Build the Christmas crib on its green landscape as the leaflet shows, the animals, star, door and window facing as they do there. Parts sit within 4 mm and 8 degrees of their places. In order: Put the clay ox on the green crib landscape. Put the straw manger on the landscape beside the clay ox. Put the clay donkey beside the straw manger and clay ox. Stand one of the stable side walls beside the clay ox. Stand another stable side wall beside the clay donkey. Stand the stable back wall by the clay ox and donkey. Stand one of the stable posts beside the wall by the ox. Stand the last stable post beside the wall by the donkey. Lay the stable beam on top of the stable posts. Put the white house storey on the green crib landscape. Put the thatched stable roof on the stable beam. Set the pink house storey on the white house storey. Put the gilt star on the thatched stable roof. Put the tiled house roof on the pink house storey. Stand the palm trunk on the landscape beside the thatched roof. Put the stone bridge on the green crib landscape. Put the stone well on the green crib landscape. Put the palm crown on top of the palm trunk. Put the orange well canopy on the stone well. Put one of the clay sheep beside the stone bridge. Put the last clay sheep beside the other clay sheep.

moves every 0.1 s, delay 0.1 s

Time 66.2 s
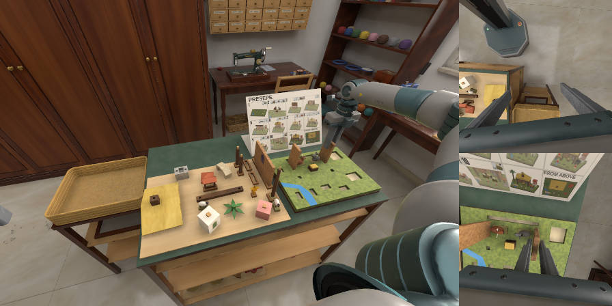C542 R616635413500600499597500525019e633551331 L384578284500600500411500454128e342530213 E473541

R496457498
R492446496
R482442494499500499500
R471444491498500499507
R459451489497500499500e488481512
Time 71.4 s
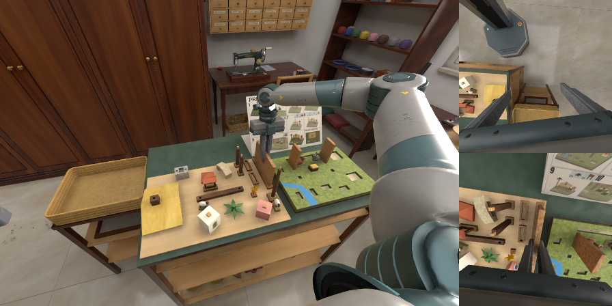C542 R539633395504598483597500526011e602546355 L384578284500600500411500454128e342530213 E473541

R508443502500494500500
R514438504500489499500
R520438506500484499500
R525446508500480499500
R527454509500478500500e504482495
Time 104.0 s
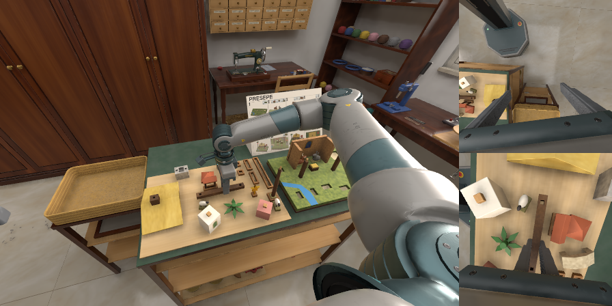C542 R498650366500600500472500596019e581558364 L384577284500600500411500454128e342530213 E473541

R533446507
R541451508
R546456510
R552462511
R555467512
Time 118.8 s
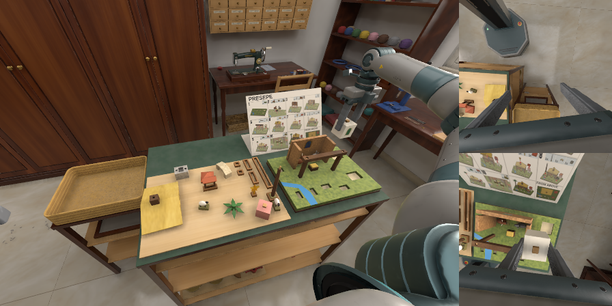C542 R626614416499600498596502529055e632550333 L384577284500600500411500454128e342530213 E473541

R521562513501502498500e485514517
R516562509e483515518
R509554505501501499500
R505542502
R501524501
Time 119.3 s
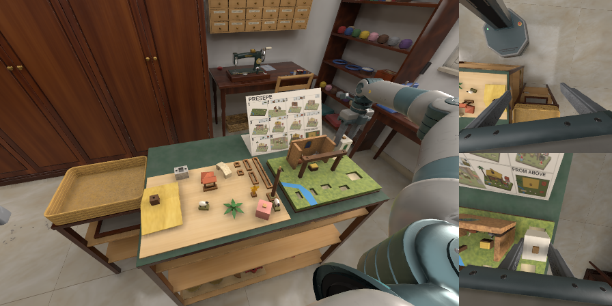C542 R635640421499600499597501526055e626557338 L384577284500600500411500454128e342530213 E473541

R500510499
hold
hold
hold
hold
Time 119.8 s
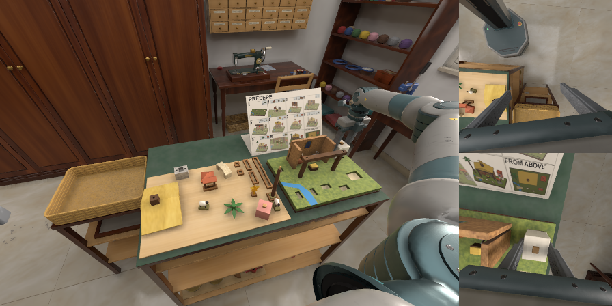C542 R635645421500600499597501526055e626558339 L384577284500600500411500454128e342530213 E473541

hold
R498498499
hold
R497497498
hold
R499498498
hold
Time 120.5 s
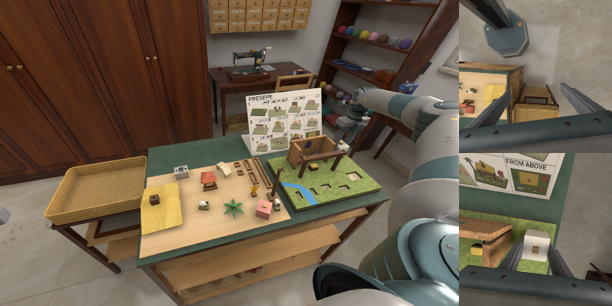C542 R634645421500600499597500526055e626557339 L384577284500600500411500454128e342530213 E473541

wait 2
R500499498
R500500498
R500502498
R500503498
R500504498
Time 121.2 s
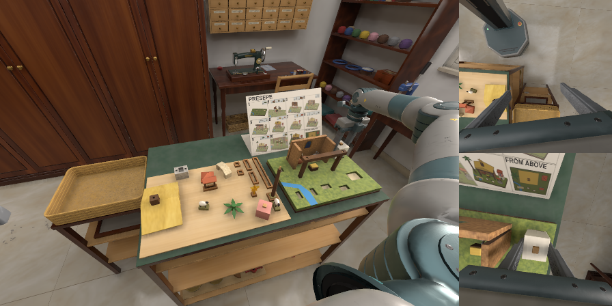C542 R634646421500600499597501526055e626558339 L384577284500600500411500454128e342530213 E473541

R500504499
R499504499
R499504499
R499505499
R500504499
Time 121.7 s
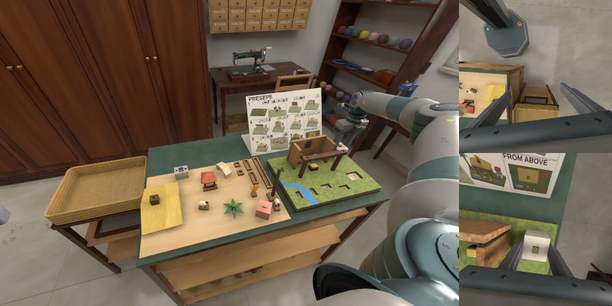C542 R634649421500600499597500526055e625559339 L384577284500600500411500454128e342530213 E473541

hold
hold
R499500498500500500510
R499500498500500500508
hold
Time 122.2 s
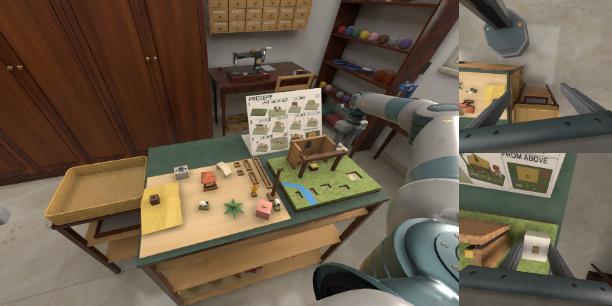C542 R634650421500600499597500526063e625559339 L384577284500600500411500454128e342530213 E473541

hold
hold
hold
R500485499
R499471499
R498453499
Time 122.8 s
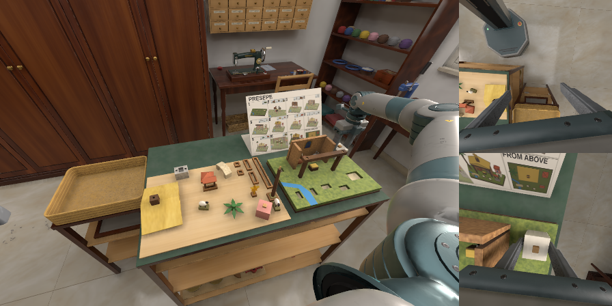C542 R634646421500600499597501526063e626558338 L384577284500600500411500454128e342530213 E473541

R496441497
R488436493
R477440490500500500481
R461459484
R446479480
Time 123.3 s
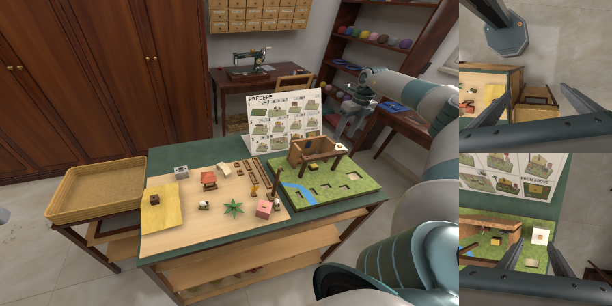C542 R627622418500600500597500526044e632551333 L384577284500600500411500454128e342530214 E473541

R438493477
R434498476499499500500e502497496
R433499475
R432499474
R432499474
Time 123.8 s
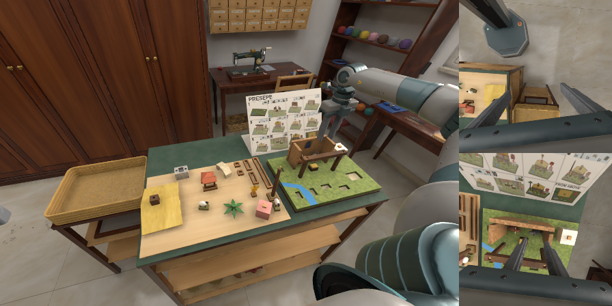C542 R600621409501600500596499527044e634551331 L384577284500600500411500454128e342530214 E473541

R432499475
R432500475
R432500475e483493517
R433500475
R433499475
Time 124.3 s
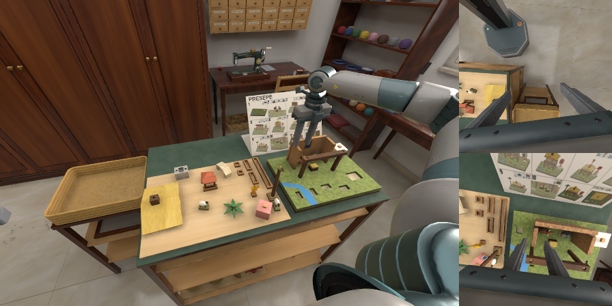C542 R570620398501600500596499527044e628549336 L384577284500600500411500454128e342530214 E473541

R434499475
R434499475500499501500
R434500475
R434500475e462493528
R434499475e459491528
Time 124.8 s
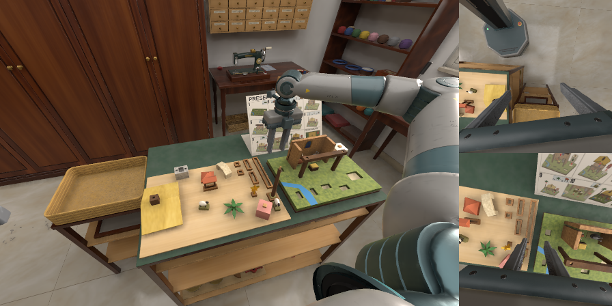C542 R542621388501600500596500527044e616546347 L384577284500600500411500454128e342530213 E473541

R434499476e455491528
R434500476e450494528
R434500475e449495526
R434501475e444496525
R435501475e441497523
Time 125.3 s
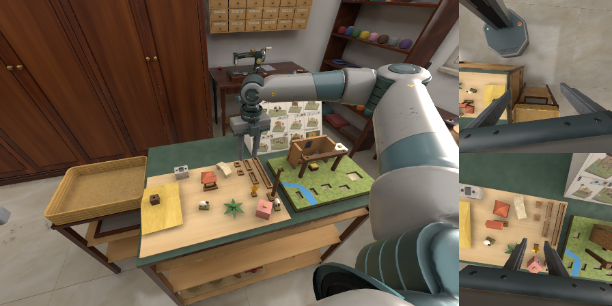C542 R513621378501600500596500528044e595543359 L384577284500600500411500454128e342530213 E473541

R435502476500499500500e439498521
R435503476e437500518
R435504476e435501515
R435505476e436500511
R435506476
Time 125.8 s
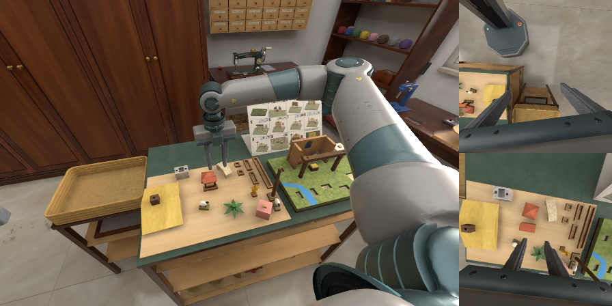C542 R484623368501600500596499528044e568542366 L384577284500600500411500454128e342530213 E473541

R436508476
R436508476
R436509477
R436511477500499501500
R437514477e436512491
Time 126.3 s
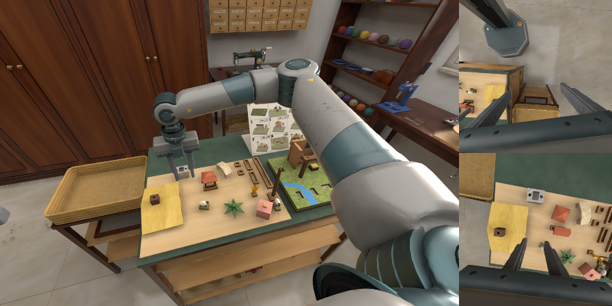C542 R456627357501600499596499529044e538545366 L384577284500600500411500454128e342530213 E473541

R439518477e436512487
R444521479
R456524483
R470523489
R485517494
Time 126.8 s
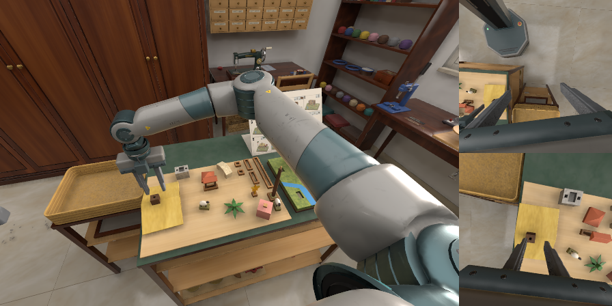C542 R433636349501600499596499529044e516551361 L385577284500600500411500454128e343530214 E473541

hold
hold
hold
hold
hold
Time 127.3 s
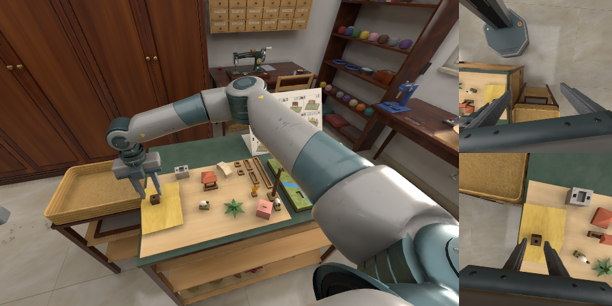C542 R431638349501600499596500529044e514552360 L385577284500600500411500454128e343530214 E473541

hold
R502499500
R504499500
hold
hold
hold
